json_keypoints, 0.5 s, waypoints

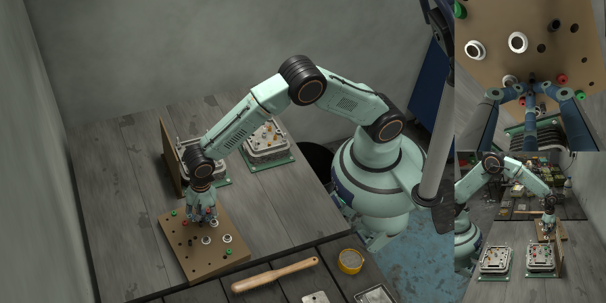R 549 16 45, -1 0 -100, 59 -81 -1, 11, tips 0 -13 147, 12 7 147, -11 7 147. Base. Camera 791 884 1287, -24 -64 -73, -94 34 1
{"arm": {"points": [550.1, 15.6, 165.0, 540.0, 28.3, 45.1, 558.0, 3.6, 44.9], "thumb": [0.0, -13.2, 146.9], "index": [11.9, 6.8, 146.5], "middle": [-11.1, 6.9, 147.0]}, "base": [0.0, 0.0, 0.000]}

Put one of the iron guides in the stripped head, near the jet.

{"arm": {"points": [550.2, 15.6, 165.0, 543.1, 24.0, 45.1, 554.9, 7.8, 45.0], "thumb": [0.0, -3.8, 142.7], "index": [1.6, 0.5, 141.1], "middle": [0.1, -0.2, 141.0]}, "base": [-0.1, 0.1, 0.000]}
